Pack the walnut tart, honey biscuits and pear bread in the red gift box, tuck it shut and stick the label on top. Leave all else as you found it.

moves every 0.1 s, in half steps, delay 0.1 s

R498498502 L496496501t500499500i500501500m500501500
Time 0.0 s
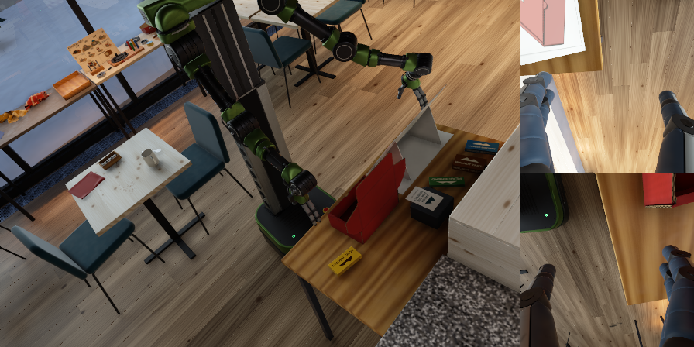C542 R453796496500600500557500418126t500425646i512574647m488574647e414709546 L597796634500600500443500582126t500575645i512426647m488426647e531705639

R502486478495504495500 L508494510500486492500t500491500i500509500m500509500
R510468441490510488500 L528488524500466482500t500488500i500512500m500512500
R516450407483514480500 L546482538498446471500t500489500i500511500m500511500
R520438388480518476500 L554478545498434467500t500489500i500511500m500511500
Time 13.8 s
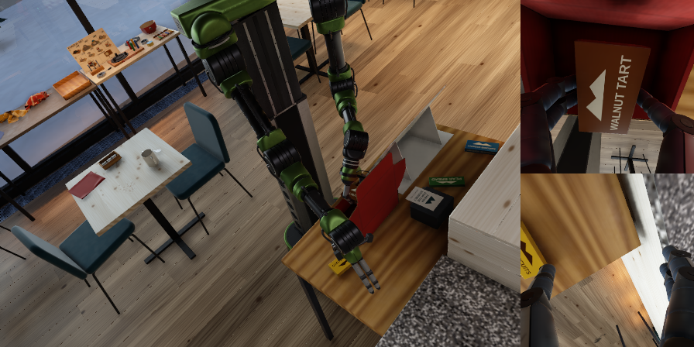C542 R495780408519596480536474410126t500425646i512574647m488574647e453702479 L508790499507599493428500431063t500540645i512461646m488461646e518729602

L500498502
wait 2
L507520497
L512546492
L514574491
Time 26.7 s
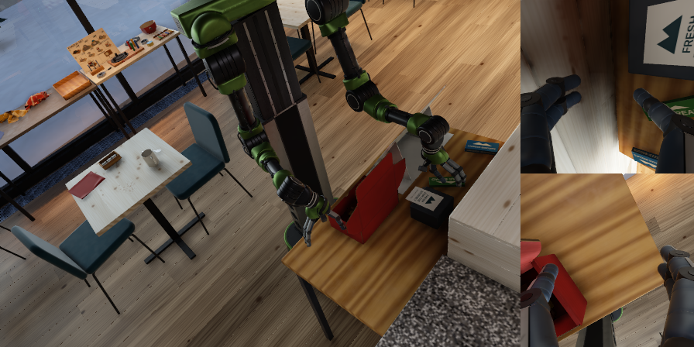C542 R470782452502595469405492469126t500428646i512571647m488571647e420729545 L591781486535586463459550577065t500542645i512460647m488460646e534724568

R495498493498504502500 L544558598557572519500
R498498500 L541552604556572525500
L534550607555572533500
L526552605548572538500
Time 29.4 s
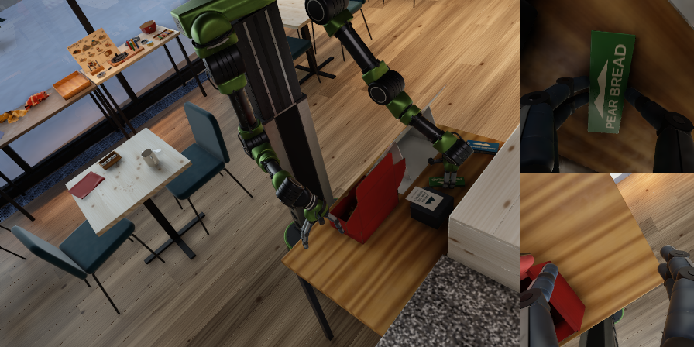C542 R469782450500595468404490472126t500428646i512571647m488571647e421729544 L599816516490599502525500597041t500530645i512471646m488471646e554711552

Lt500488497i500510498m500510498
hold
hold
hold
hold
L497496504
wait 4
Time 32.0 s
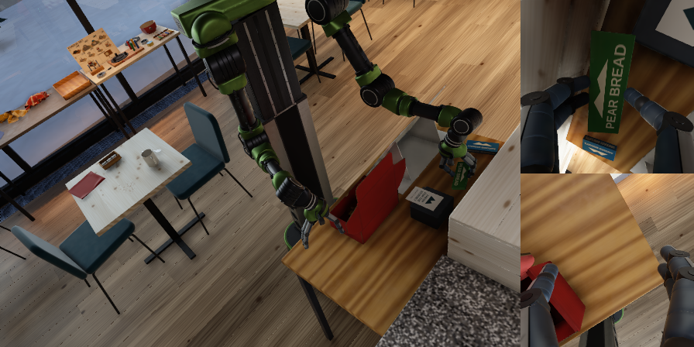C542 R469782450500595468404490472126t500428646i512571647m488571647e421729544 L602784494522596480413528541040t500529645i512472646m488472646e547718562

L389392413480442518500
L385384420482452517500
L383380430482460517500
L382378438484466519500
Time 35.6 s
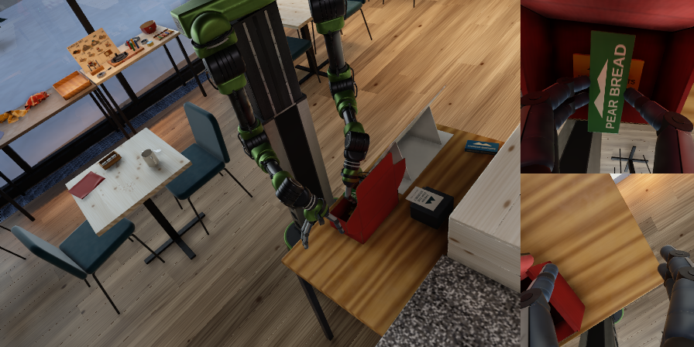C542 R469782450500595468404490472126t500428646i512571647m488571647e421729544 L509792499507599493428500431040t500529645i512472646m488472646e518729601

L505556497
L500548500t500491498i500507498m500507498
L500532502t500497500i500502500m500502500
L500518502t500501500i500499500m500499500
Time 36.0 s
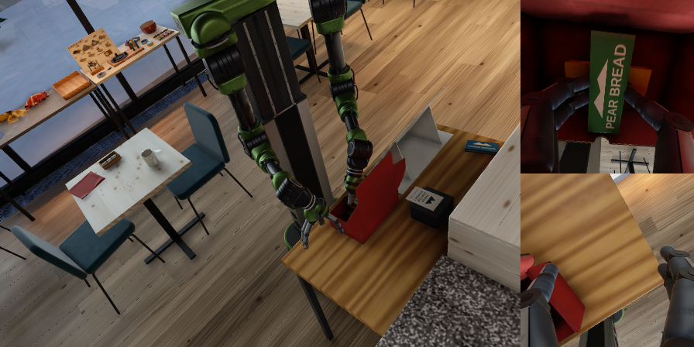C542 R469782450500595468404490472126t500428646i512571647m488571647e421729544 L510802498507599493428500431040t500529645i512472646m488472646e518729599

Lt500502500i500498500m500498500
Lt500503500i500497500m500497500
Lt500503500i500497500m500497500
hold
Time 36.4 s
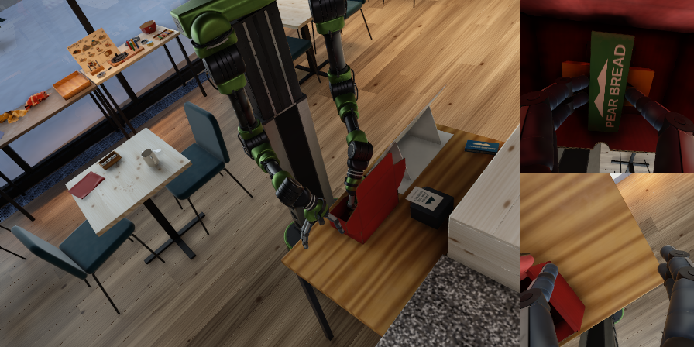C542 R469782450500595468404490472126t500428646i512571647m488571647e421729544 L510803498507599492428500431045t500531645i512470646m488469646e518729599

Lt500502500i500498500
Lm500499500
R501500504500498502500t500503500i500497500m500496500 L499494504
R505504515498488508500t500511500i500489500m500488500 L495472507497500504500
R511510527499474516500 L487446514496502507500t500503500i500497500m500497500
R519514538498464522500t500510499i500490499m500489499 L473420525494504519500
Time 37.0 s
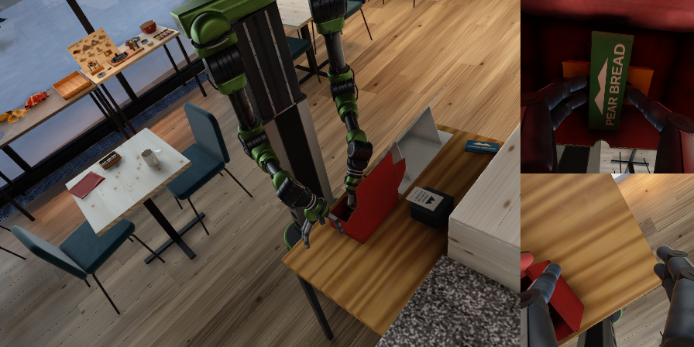C542 R469782451499595468405489470112t500435646i512564648m488563647e421729544 L510801498507599492428499431050t500534645i512467646m488467646e518729599

R526514542498460522500t500510499i500491499m500489500 L459402541492504531500i500498500
R522508533498468518500t500510499i500490499m500488500 L450392555492498549500
R514504521t500511500i500489500m500488500 L449394563494490560500
R506500509t500512500i500488500m500488500 L460420549498490551500
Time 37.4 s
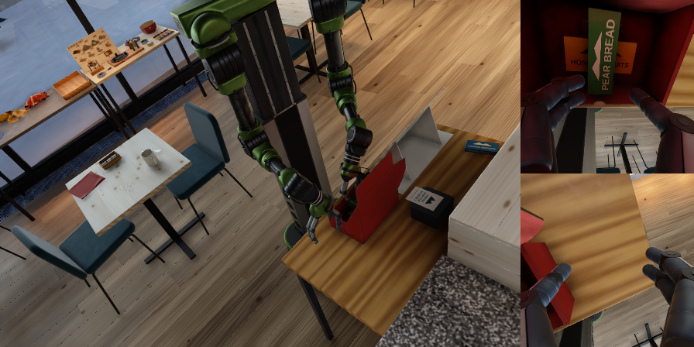C542 R473784456495594466415478453087t500447645i512553646m488550647e420729543 L504787504490599488429484431055t500537645i512465646m488465646e517729607

Rt500512500i500488500m500488500 L476452530
Rt500511500i500488500m500495500
Rt500505500i500495500m500495500 L495492505
Rt500504500i500495500m500496500
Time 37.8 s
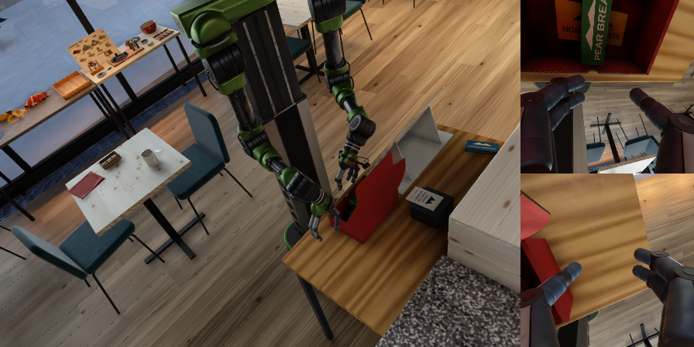C542 R473784457494594466416477451061t500460645i512539647m488539647e420729543 L499779508473595487435472429055t500537645i512465646m488465646e515728614

Rt500504500m500495500
Rt500501500i500499500m500499500
Rt500507499i500495499m500495499 B494494503
Rt500499500i500499500m500501500 B483484507
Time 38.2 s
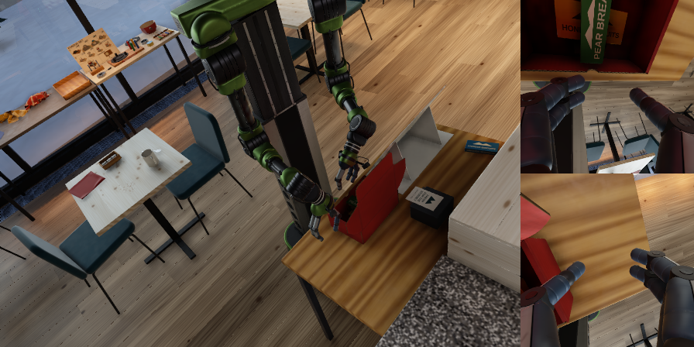C542 R473784457494594466416477451055t500463645i512536647m488535647e420729543 L499779508473595487436472429055t500537645i512465646m488465646e515728614

Rt500499500m500501500 B471473512
B463465516
Rm500501500 B458460518
B458459518
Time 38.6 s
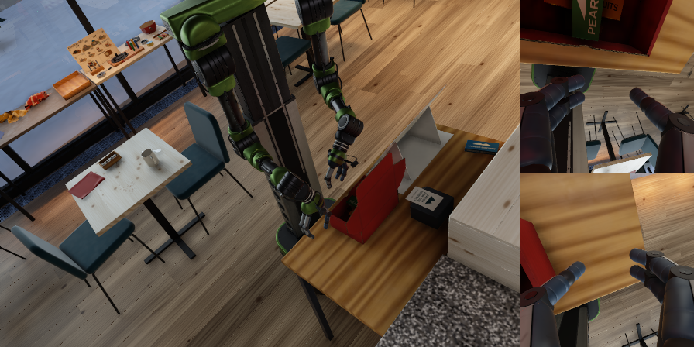C542 R462784462495594466418477448055t500464645i512535646m488536647e408729546 L486779515473595486438472427055t500537645i512465646m488465646e501727620

B462463517
B470471514
B480481509
hold
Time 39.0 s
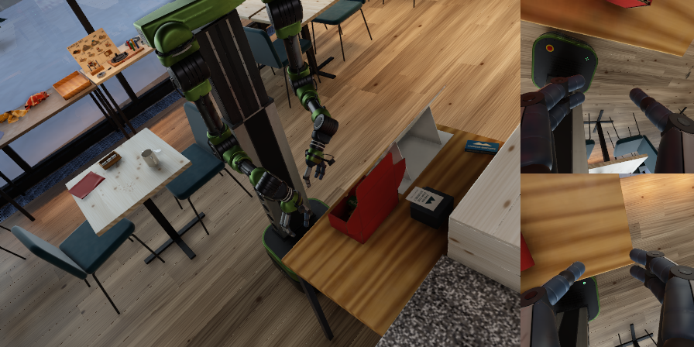C542 R446784468498594466420478444055t500463645i512535647m488536646e389729548 L467778521474595485441472424055t500537645i512465646m488465646e478727627

hold
hold
hold
hold
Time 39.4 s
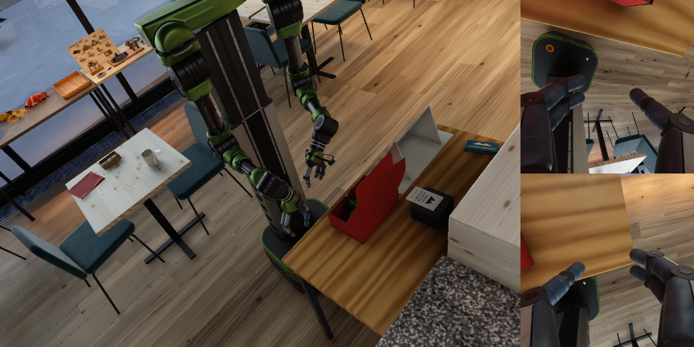C542 R447784467497594466420477444055t500463645i512535647m488536646e386729549 L469779521474595485442472424055t500537645i512465646m488465646e475727628

hold
hold
hold
hold
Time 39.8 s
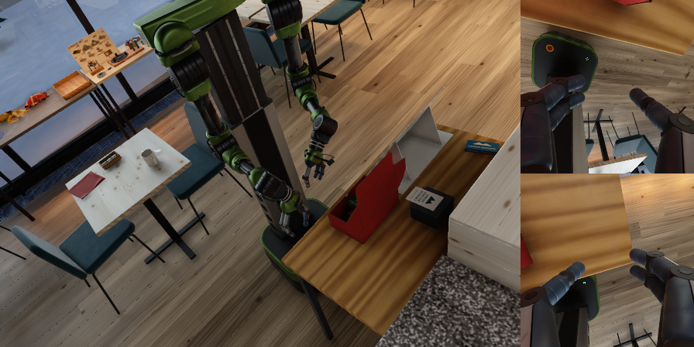C542 R446784468497594466420477444055t500463645i512535647m488536646e386729549 L467779521474595485442472424055t500537645i512465646m488465646e475727628

hold
hold
hold
hold
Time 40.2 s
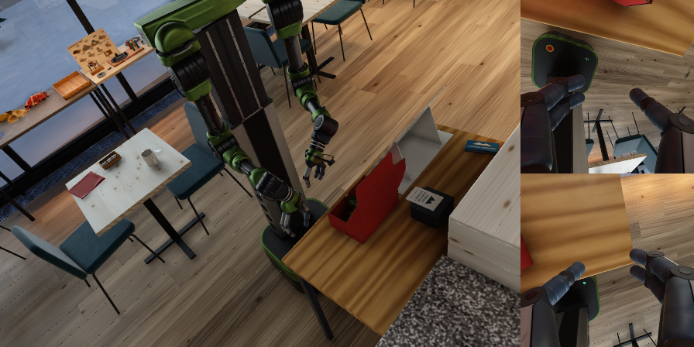C542 R447784467497594466420477444055t500463645i512535647m488536646e386729549 L468779521474595485442472424055t500537645i512465646m488465646e475728627

R545508509497490485500
R597516517493480472500
R638524523490472459500
R656528527489470455500
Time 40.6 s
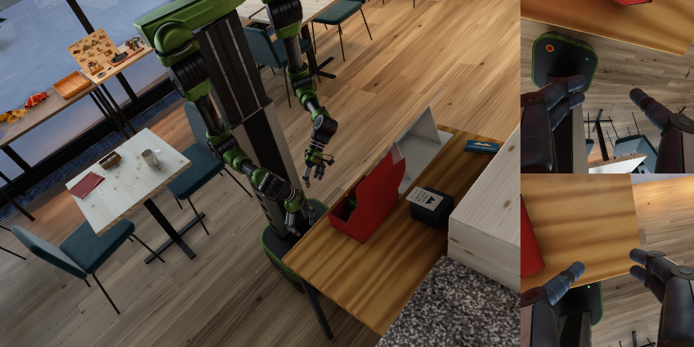C542 R454786469506593464422482440055t500463645i512535647m488536646e387729548 L468779521474595485442472424055t500537645i512465646m488465646e475727627

R658530527487468453500
R652532526487470453500
R620540520489476461500
R585550513493484472500
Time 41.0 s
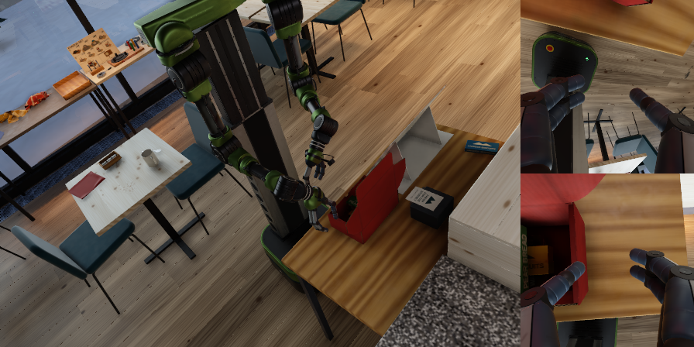C542 R476790472530587462429494430055t500463645i512535647m488536646e389729544 L468779521474595485442472424055t500537645i512465646m488465646e475728627

R550560506497490485500
R523562498 L502498500499502496500
R500550490 L518492489492516480500
R485532481 L536482474483530460500
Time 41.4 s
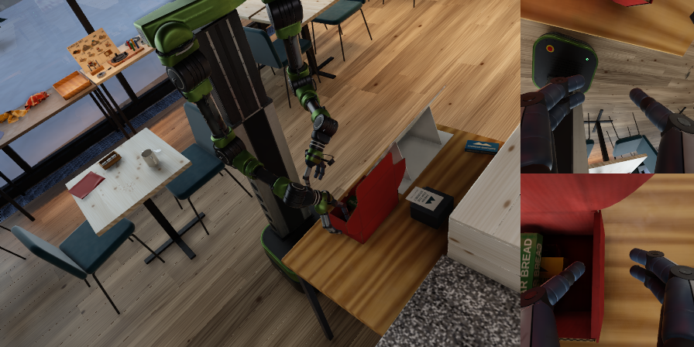C542 R487799473542582462434499425055t500463645i512535647m488536646e393729540 L468779521475596485441472424055t500537645i512465646m488465646e475727627

R474514475 L552474463477544442500
R469506471 L559468459474550434500
R465500469 L563466457477552430500
R463500468t500502500 L563462457479552429500
